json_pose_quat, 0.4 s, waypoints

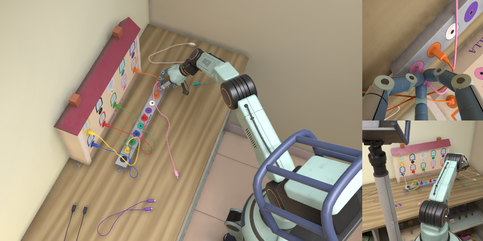R 596 -410 857, 59 21 -78, 73 25 63, 3, tips 0 -6 143, 11 3 144, -10 3 144. Base. Camera 195 581 2420, 14 -47 -87, -93 -36 4
{"arm": {"position": [0.596, -0.410, 0.857], "rotation": [0.192, 0.545, 0.768, 0.275], "gripper": 0.003, "thumb": [0.000, -0.006, 0.143], "index": [0.011, 0.003, 0.144], "middle": [-0.010, 0.003, 0.144]}, "base": [0.000, 0.000, 0.000]}

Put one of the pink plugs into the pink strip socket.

{"arm": {"position": [0.597, -0.409, 0.848], "gripper": 0.021, "thumb": [0.000, -0.002, 0.141], "index": [-0.026, -0.004, 0.115], "middle": [0.028, -0.005, 0.112]}}
